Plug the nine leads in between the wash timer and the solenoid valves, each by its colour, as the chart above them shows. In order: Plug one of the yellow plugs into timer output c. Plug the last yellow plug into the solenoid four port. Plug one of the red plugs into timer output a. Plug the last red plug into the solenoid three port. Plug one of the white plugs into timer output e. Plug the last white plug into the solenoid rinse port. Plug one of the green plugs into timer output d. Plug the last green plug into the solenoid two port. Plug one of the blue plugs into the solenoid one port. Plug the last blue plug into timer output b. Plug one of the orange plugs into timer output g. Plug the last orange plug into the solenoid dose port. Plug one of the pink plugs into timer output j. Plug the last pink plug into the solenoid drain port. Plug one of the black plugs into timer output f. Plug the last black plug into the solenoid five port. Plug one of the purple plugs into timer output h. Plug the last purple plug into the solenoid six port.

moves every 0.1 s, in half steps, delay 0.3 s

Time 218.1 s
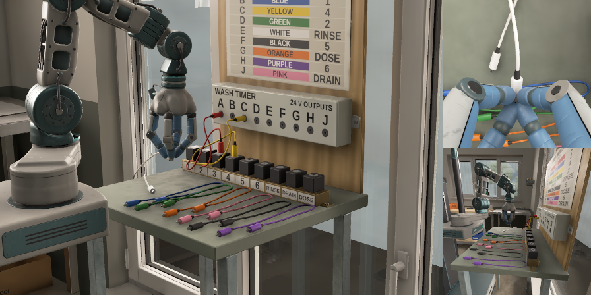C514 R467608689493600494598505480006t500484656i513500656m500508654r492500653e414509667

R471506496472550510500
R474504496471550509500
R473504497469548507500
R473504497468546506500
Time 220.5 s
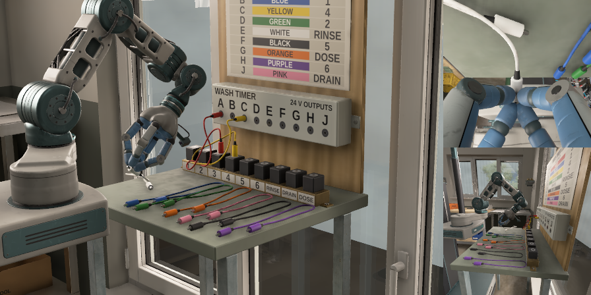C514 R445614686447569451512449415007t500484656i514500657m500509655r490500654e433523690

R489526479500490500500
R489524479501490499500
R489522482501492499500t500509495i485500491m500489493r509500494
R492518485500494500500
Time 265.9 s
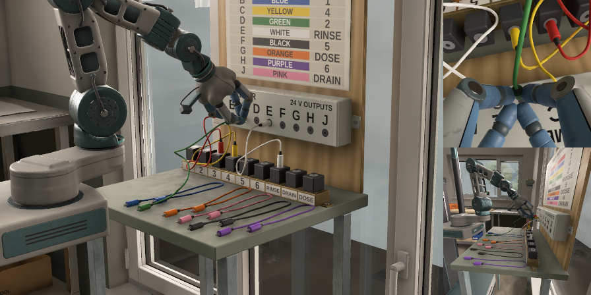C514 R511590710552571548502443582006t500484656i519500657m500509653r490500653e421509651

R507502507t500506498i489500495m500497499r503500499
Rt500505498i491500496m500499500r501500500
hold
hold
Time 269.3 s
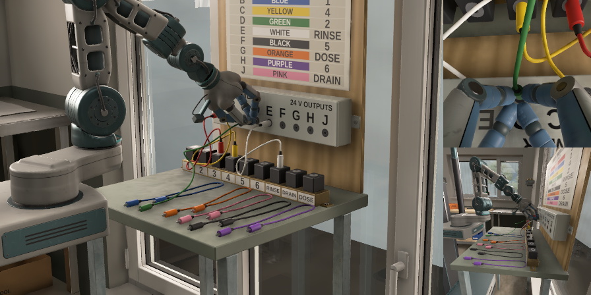C514 R517591716559565548492446584005t500485656i519500657m500509653r491500653e427508655

R509500508
R510500509
R512500511
hold
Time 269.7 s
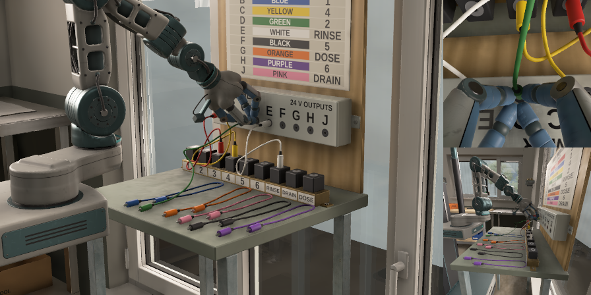C514 R517591717559565548492446584005t500485656i519500657m500509653r491500653e428508655

hold
hold
hold
hold
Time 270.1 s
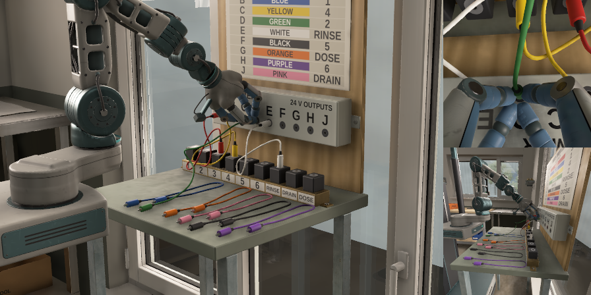C514 R517591717559565548492446584005t500485656i519500657m500509653r491500653e428508656

R504500504t500512493i478500487m500487492r513500492
R501500499500500500500t500503497i489500494m500499498r501500498
R501502499t500492501i502500499m500512503r488500503
R498502496t500489502i507500501m500517504r484500504
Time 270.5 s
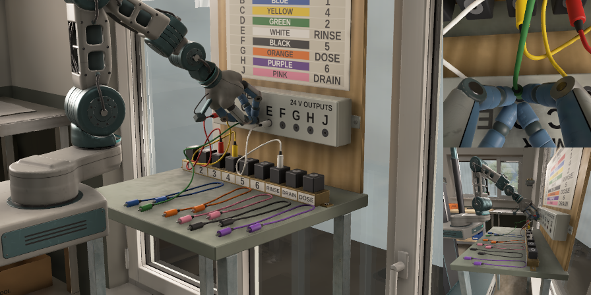C514 R517591717559565548492446584005t500485656i519500657m500509653r491500653e428508656

R490504491501496499500t500489502i507500501r486500504
R482506487500492497500t500494501i506500501
R482512487500490497500t500499500i502500500
R487516491501490499500
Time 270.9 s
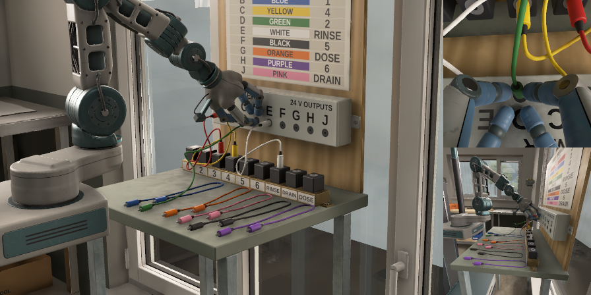C514 R517591717558566548492446584026t500476657i523500657m500521656r479500656e428508655

R494510495
hold
R497500500
hold
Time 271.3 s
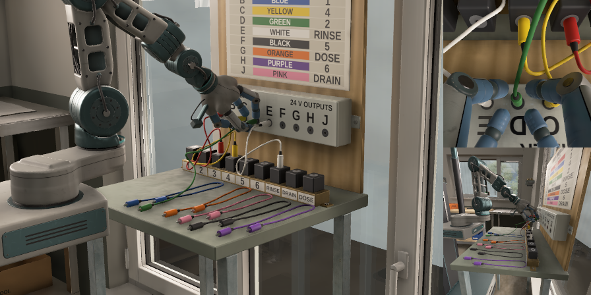C514 R514594714556564552485446583034t500473657i527500657m500526657r474500657e428508653

hold
R501502499t500512500i489500500m500489500r511500500
hold
R501502499t500503500i497500500m500497500r503500500
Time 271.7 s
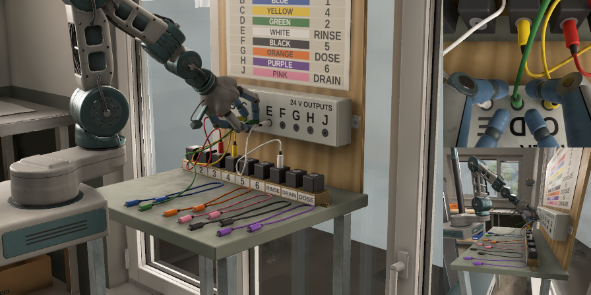C514 R514594714556564552485446583034t500473657i527500657m500526657r474500657e427508653

Rt500508496i486500494m500487494r514500494
R504500504t500503500i496500500m500497500r503500500
R506498508t500510495i486500493m500486493r515500492
R512498514t500520488i472500481m500474482r527500482
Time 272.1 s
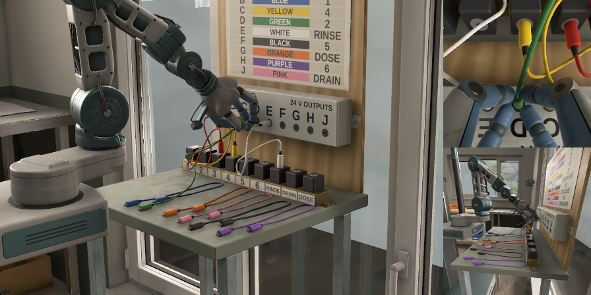C514 R514594714556564552485446583014t500483657i517500656m500517656r484500657e428508653

R515500513t500526483i463500472m500467474r534500474
R519498515t500523486i467500476m500471479r529500478
R521500516m500472480r528500479
R521500516t500521487i468500478m500473481r527500480
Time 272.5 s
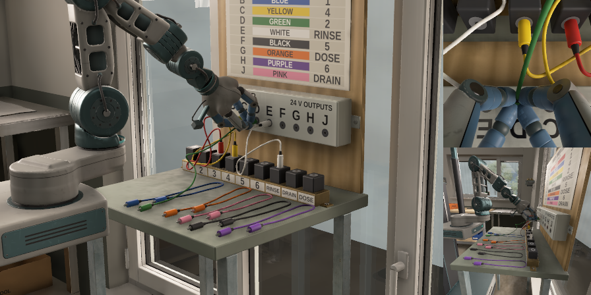C514 R514594715556565552486446583004t500487656i514500656m500510654r491500654e429508653

R516502512i469500478m500474481
R509502505t500520488i469500479m500474482r526500481
R503502500i470500479m500475482
R501502499r525500482
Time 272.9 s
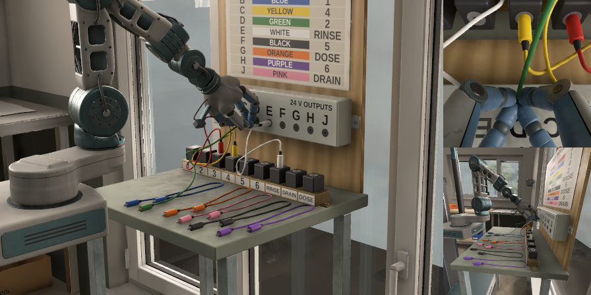C514 R515594716556565552486446583004t500487655i514500656m500510653r491500654e430508654

hold
hold
Rt500519488i471500480m500476483
Rt500519489r524500483
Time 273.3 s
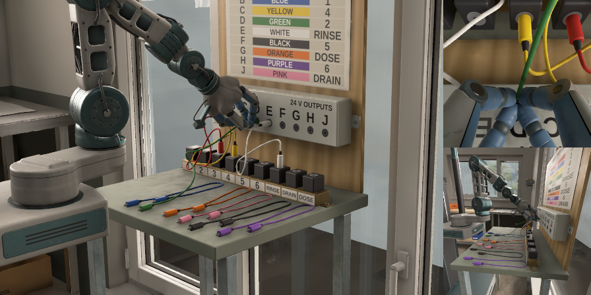C514 R515594716556564552485446583004t500487655i514500656m500510654r491500654e430508654

Rt500512493i479500487m500484490r516500489
Rt500500499i495500497m500500499r500500499
Rt500491501i507500501m500512503r488500503
Rt500490502i509500502m500513504r487500504
Rt500491502i509500502m500510503
R499498499t500497501i505500501
R497496497i501500500r498500500
R494494495t500501500
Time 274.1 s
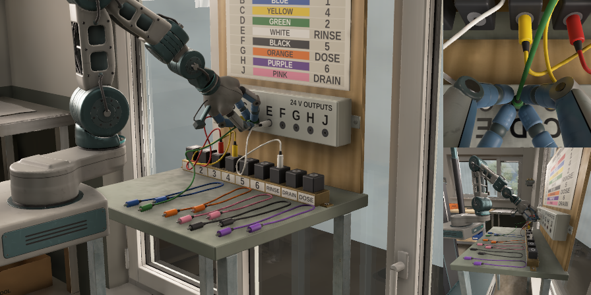C514 R516594716556564552485446583020t500479657i519500657m500518656r482500656e430508654

R487486488
R479478481500502503500e456502490
R470472468502510513500e438506488
R462472458506520524500e431512487
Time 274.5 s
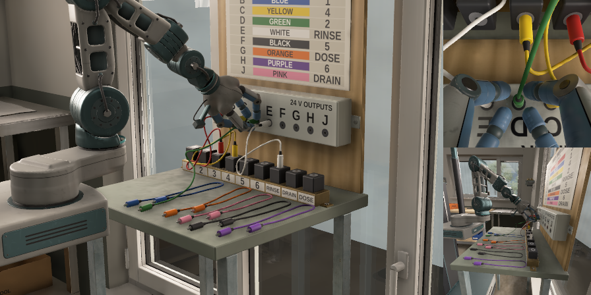C514 R515593715556564552485446583027t500476658i523500657m500523657r477500657e429508653

R459478450508534539500
R460486445509546553500
R460498443509558559500
R461504441506566559500
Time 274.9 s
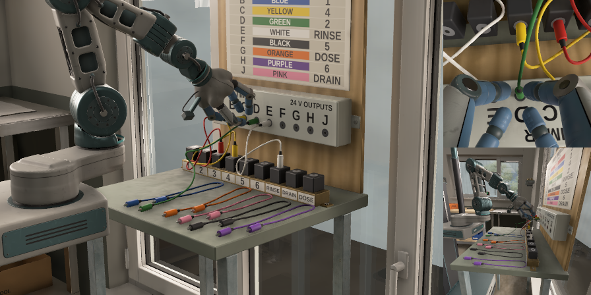C514 R509588709554568550496443582027t500477657i523500657m500523657r477500657e417509650

R459510441502570558500
R456514441499574555500
R453518439494576551500
R450520439491578546500
